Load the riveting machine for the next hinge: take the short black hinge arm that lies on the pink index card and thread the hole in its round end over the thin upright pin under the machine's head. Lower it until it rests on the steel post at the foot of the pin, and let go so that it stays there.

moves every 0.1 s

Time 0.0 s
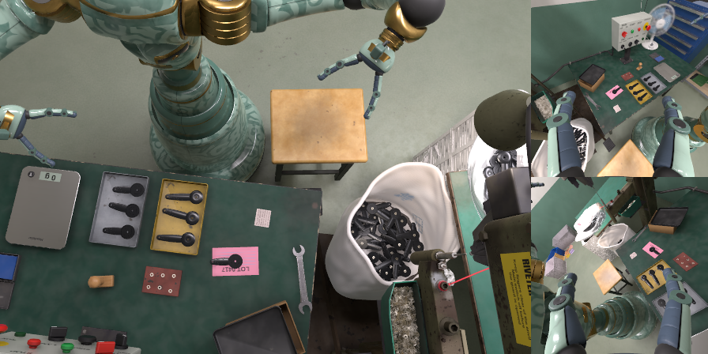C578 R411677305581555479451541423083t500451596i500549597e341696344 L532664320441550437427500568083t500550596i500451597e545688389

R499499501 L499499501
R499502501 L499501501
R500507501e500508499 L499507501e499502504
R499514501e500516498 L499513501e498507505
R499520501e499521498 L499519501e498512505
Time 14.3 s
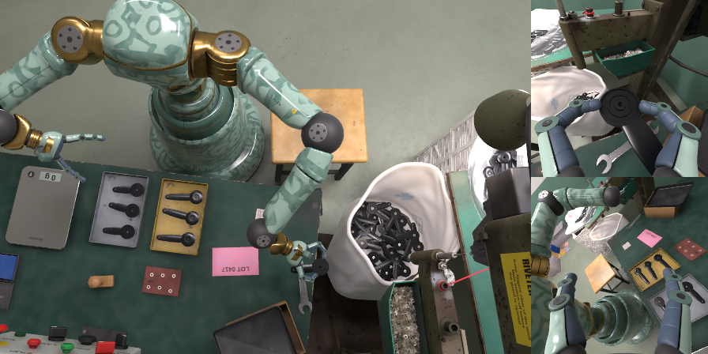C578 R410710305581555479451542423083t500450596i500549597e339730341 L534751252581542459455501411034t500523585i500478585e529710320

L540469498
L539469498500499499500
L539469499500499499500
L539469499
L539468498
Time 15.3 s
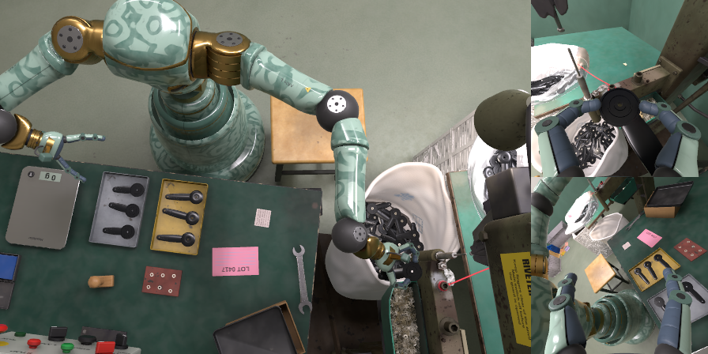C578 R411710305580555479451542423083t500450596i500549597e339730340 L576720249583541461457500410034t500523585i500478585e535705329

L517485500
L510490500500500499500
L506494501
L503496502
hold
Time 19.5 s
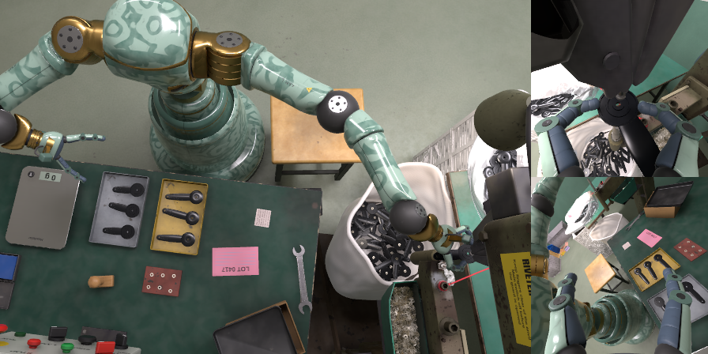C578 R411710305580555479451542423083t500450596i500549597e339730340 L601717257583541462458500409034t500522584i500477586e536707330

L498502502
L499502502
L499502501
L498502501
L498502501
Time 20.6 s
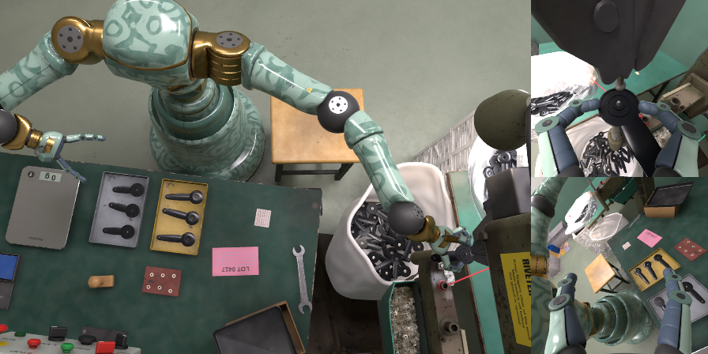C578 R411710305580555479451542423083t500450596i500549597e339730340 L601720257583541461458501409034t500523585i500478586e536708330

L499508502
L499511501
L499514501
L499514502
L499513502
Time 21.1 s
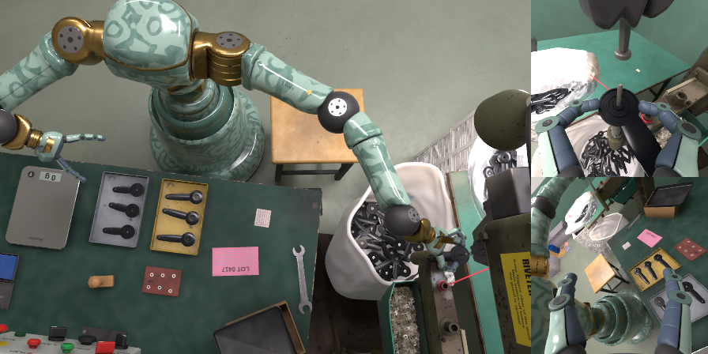C578 R411710305580555479451542423083t500450596i500549597e339730340 L601727257583541462458501409034t500523585i500478586e537709331

L499510502
L498508501
L498506501
L499503501
hold
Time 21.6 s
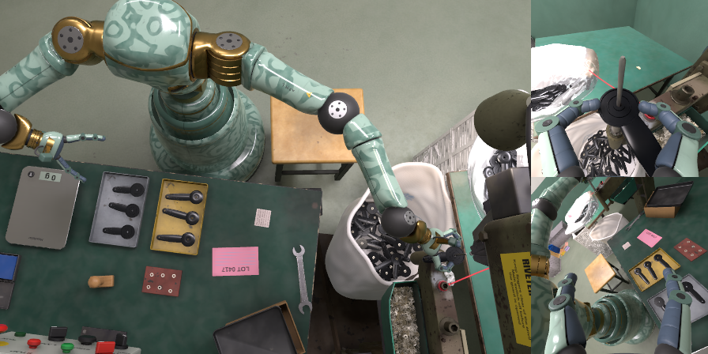C578 R411710305580555479451542423083t500450596i500549597e339730340 L601732257583541462458500409034t500523585i500478586e537711331

hold
Lt500490496i500517491
Lt500496499i500507498
Lt500501500i500499500
Lt500503500i500497500
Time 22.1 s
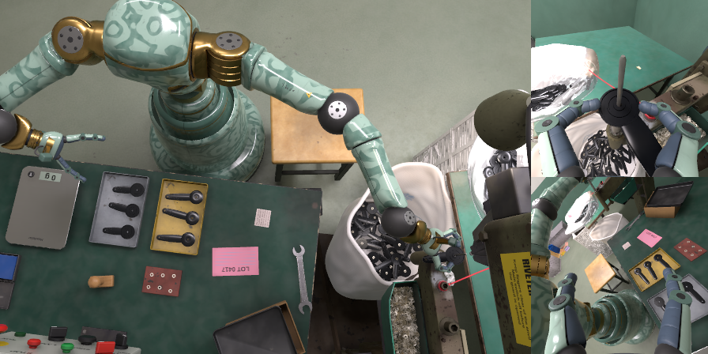C578 R411710305580555479451542423083t500450596i500549597e339730340 L601732257583541462458501409034t500523585i500478586e537711331

Lt500506500i500494500
Lt500510503i500489503
Li500491503
hold
L498499502
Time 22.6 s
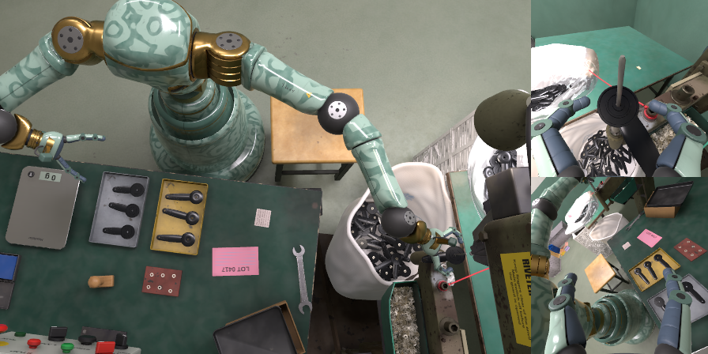C578 R411710305580555479451542423083t500450596i500549597e339730340 L601732257583541462458501409055t500533588i500468588e537711331

L496497503
L493495505t500499500
L486492508
L478490511
L470489515
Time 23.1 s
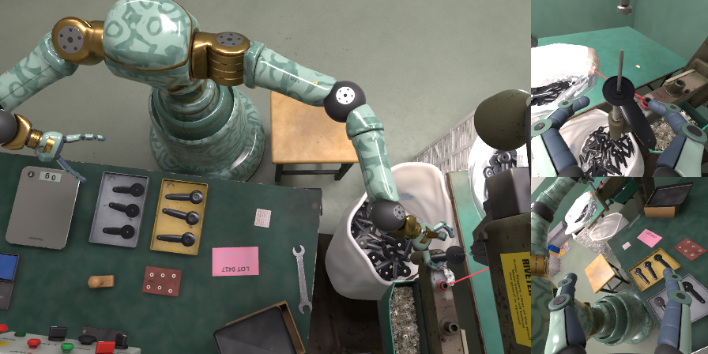C578 R411710305580555479451542423083t500450596i500549597e339730340 L594729261583541462458501409055t500533588i500467589e540711337

L464488518
L461488519
L462488518
L469491515
L478493511
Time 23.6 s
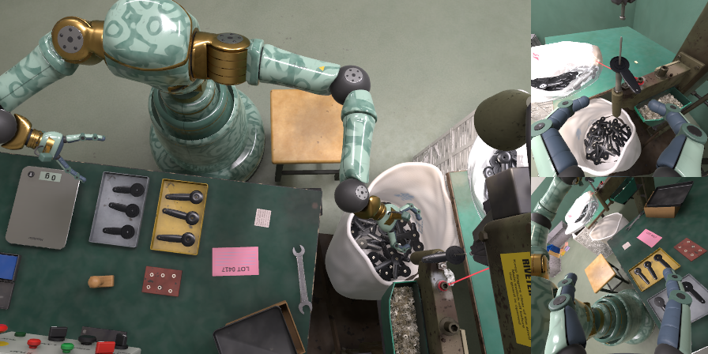C578 R411710305580555479451542423083t500450596i500549597e339730340 L576724269583540461458500409055t500533588i500467589e545715348

L488496506
hold
L499499501
hold
hold
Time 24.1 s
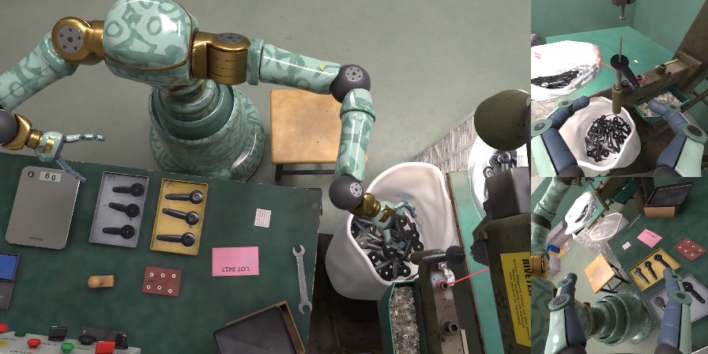C578 R411710305580555479451542423083t500450596i500549597e339730340 L574723270583540462458500409055t500533588i500467589e545716349

hold
hold
hold
hold
hold
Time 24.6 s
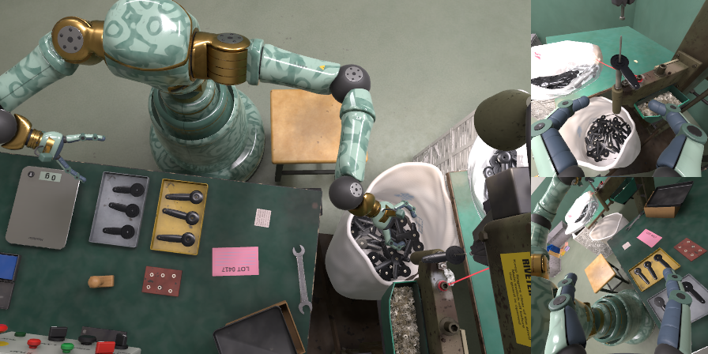C578 R411710305580555479451542423083t500450596i500549597e339730340 L574723270583541462458500409055t500533588i500467589e545716349

done
